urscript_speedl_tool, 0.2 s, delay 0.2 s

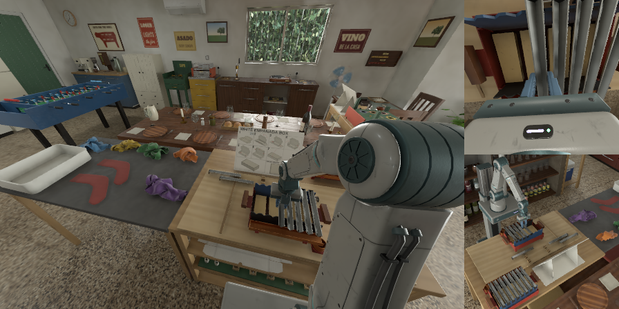R 217 582 420, 5 99 10, 97 -3 -22, 23. Base. Camera 726, 0 59 81, 100 0 0

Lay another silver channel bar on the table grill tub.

speedl(in_tool([0.000, 0.003, 0.020, 0.00, 0.00, 0.00]), a=5)
rq_move(231)
set_base([0.000, 0.000, 0.00])
